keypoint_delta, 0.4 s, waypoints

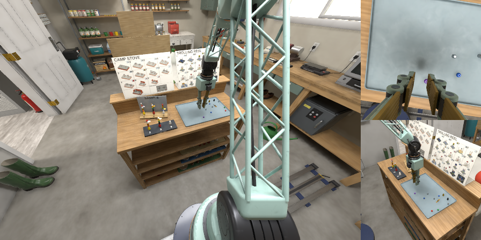R 176 609 794, -1 100 -1, 94 2 34, 28. Camera 1582, 0 70 71, 100 0 0

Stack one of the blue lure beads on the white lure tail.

R593546540504501504504500504
